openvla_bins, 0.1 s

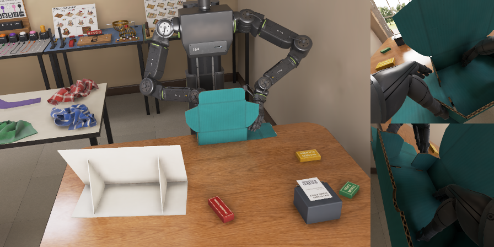R 147 49 1800, 9 89 45, 61 30 -73, 81, tips 13 -11 102, 17 89 104, 3 90 105, -11 90 102, -23 87 86. L 301 -1 1797, -39 82 41, -7 -47 88, 81, tips 11 12 102, 18 -89 104, 3 -90 105, -11 -90 102, -24 -88 86. Base. Camera 1666, -8 -88 -47

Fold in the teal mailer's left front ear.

128 128 128 128 128 128 230 128 128 128 128 128 128 128 128 128 128 128 128 128 128 128 118 128 129 128 128 128 255 128 128 128 128 128 128 128 128 128 128 128 128 128 128 128 128 128 128
